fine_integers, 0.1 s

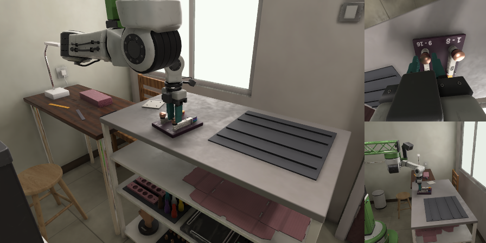R 579 145 919, 0 0 -100, 12 99 0, 34. Base. Camera -81 -412 1321, 71 56 -44, 61 -79 -1
57940,14535,91878,1834,31349,-27,3404,0,0,0

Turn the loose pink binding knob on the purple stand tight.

57989,14478,91833,-6141,30791,-29,3404,-12,1,1
